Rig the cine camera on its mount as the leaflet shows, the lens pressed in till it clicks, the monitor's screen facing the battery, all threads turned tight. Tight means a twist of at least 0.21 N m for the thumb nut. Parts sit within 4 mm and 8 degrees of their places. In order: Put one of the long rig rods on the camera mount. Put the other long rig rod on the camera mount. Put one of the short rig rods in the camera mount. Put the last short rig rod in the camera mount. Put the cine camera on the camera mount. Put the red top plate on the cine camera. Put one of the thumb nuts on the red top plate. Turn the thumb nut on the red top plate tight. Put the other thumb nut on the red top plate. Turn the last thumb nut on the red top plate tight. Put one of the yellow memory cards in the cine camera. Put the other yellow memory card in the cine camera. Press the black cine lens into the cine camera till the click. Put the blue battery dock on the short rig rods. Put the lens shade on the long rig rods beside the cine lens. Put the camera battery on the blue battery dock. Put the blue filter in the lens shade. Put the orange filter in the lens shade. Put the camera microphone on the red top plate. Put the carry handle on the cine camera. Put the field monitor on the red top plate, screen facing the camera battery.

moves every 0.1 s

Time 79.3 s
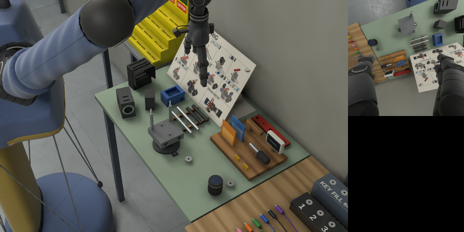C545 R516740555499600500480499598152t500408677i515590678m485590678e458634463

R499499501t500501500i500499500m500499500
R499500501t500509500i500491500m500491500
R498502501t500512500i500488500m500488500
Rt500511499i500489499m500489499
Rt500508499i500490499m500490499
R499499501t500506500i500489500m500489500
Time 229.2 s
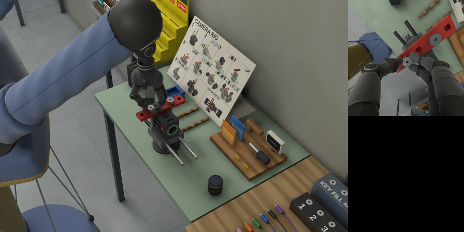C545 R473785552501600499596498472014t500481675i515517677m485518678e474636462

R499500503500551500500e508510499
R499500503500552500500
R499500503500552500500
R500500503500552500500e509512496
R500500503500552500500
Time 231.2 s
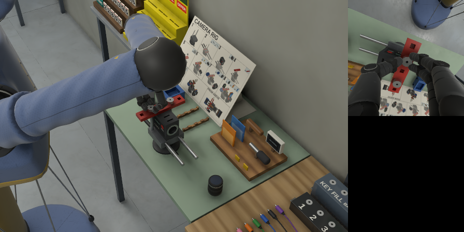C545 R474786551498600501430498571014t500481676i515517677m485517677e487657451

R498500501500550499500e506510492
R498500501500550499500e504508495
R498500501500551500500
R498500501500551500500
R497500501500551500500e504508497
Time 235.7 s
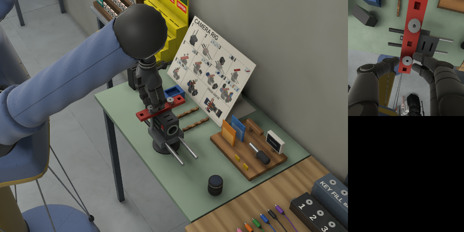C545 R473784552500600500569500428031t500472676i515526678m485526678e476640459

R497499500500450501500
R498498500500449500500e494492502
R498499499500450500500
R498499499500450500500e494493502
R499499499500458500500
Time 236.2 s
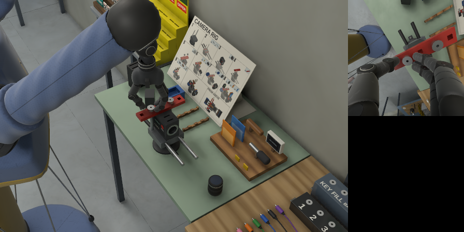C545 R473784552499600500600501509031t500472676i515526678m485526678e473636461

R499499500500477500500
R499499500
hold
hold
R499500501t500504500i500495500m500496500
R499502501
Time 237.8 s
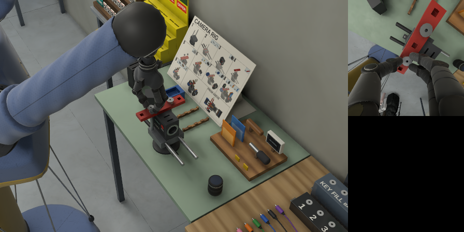C545 R473785552499600500580500440014t500481675i515517678m485518677e476640459

R500499502500552500500t500517493
R500498502500551500500e507509496
R500499502500551500500
R500499501500551499500e506509496
R500499501500552499500
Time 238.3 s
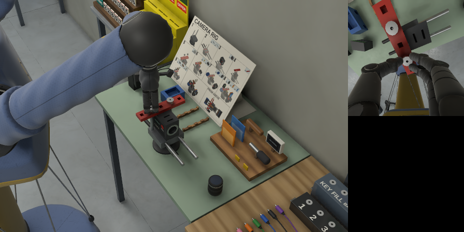C545 R474785552499600500499500400013t500481675i515517678m485518677e479644457

R500499501500552500500
R500499501500552500500e507510496
R500499501499552500500
R500498500499551500500e505509497
R500499500500551500500
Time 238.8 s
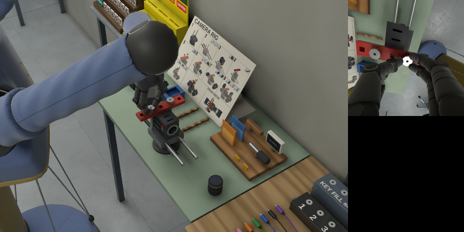C545 R475785552499600500419499441013t500482675i515517678m485518677e483649455

R499499500500550499500e505509494
R499498500500549499500
R499499500500550500500e505508496
R499499500500550500500
R499498500500550500500
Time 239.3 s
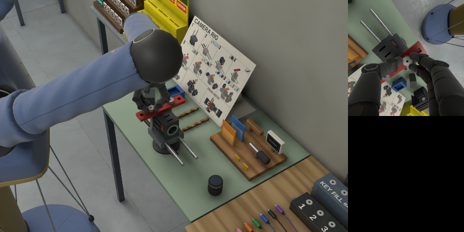C545 R475785551499600500403499526013t500482675i515517678m485518677e485653453

R498499500500549500500e505511495
R498499500500549500500
R498499501499550500500e504507498
R498499501499550500500
R498499501500549500500
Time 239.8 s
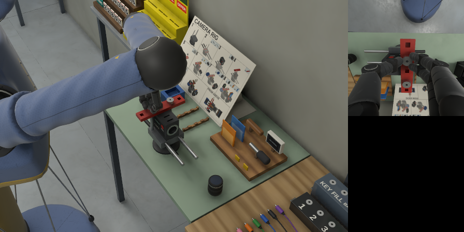C545 R474785551499600499459500591013t500481676i515517678m485517677e487657452

R498499501500550499500e505509495
R498499501500549499500
R497499502500549500500e503507498
R498499502500549500500
R498499502500550500500e504508497
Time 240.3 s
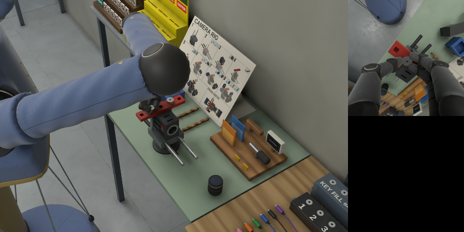C545 R474785551499600500544501590013t500481676i515517678m485517677e489661451

R498499502500538500500
R498499502500518500500
hold
R499499501
Rt500516494
Rt500508497i500493498m500494498
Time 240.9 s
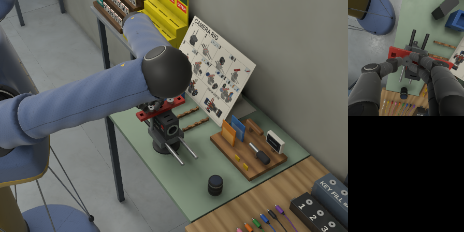C545 R473785551499600499572501569013t500481676i515517678m485517677e490662451

R499498501500501500500t500499500i500501500m500501500
Rt500499500i500502500m500502500
R499498501500499499500t500498500i500503500m500503500
R499497501500495499500t500497500i500504500m500504500
R498496501500490500500t500494500i500507500m500506500
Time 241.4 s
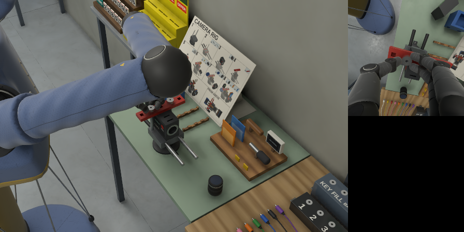C545 R473784551500600500571501570020t500478676i515520678m485521677e490662451

R499497500500478500500t500494500e498497496
R500498500500463500500t500496500
R500498500500453500500e497494498
R500498501500450500500m500501500
R500498501500449500500e496493500
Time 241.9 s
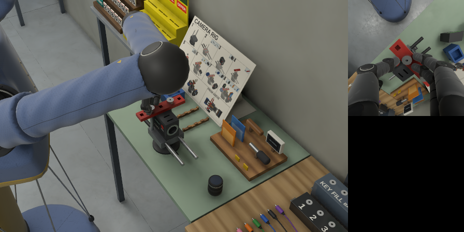C545 R474784551499600500514500599031t500472676i515526678m485526678e488659451

R500499501500449500500
R500499501500449500500e496493500
R500499501500450500500
R500499502500450500500e496493502
R500499502500449500500
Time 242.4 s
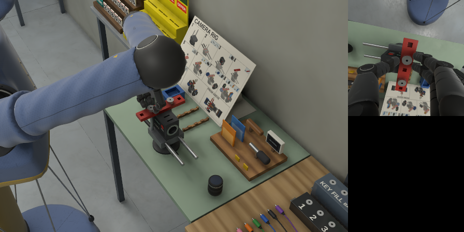C545 R474784551499600500430499571031t500472676i515526678m485526678e486655452

R500499502500449500500
R499499502500450500500e496494503
R499499502500450500500
R498498502500449500500e495492504
R498499502500450500500
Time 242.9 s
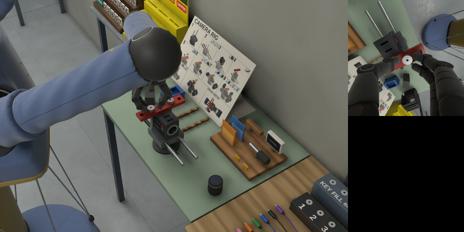C545 R475784552499600500401499488031t500472676i515526678m485526678e484651454

R498499502500450500500e495493504
R498499502500449500500
R498498502500450500500e495492503
R498499501500449500500
R498499501500449500500e495493503
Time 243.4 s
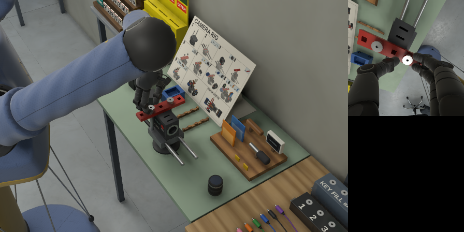C545 R474784552499600500449499414031t500472676i515526678m485526678e481646456

R497499501500450500500
R497498501500450500500e494492502
R497499501500449500500
R498499501500450500500e495492502
R498499501500449500500
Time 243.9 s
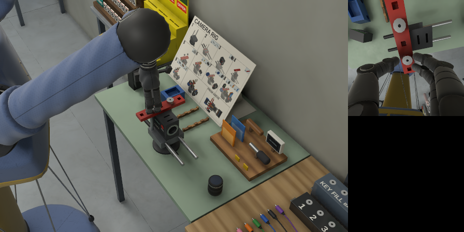C545 R474784552499600499537500407031t500472676i515526678m485526678e478642458

R498499500500450500500e494492501
R498499499500450501500
R498499499500450501500e494493500
R498499499500449500500
R498499499500449500500e494492502
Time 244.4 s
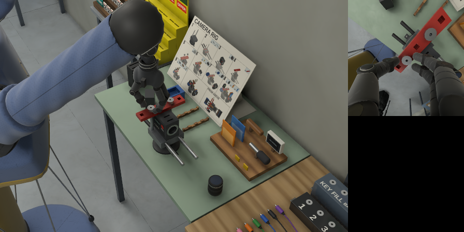C545 R473784552499600500596501472031t500472676i515526678m485526678e474637460

R498499500500451500500
R499499500500466500500
hold
hold
R499498501500500500500
